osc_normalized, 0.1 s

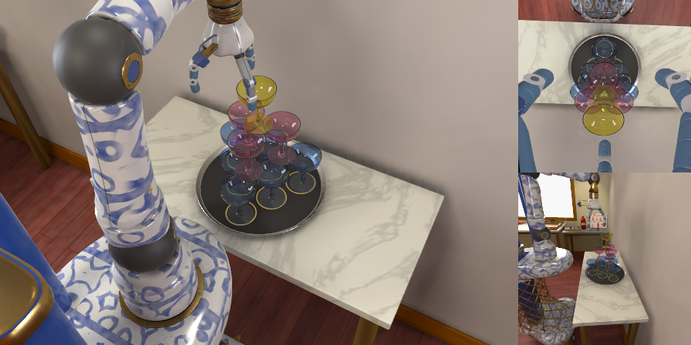R 401 32 402, 0 -1 -100, 48 88 0, 128, tips 0 -72 147, 62 35 147, -62 36 147. Base. Camera -230 -405 1011, 56 34 -75, 49 -87 -3

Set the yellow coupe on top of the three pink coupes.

done
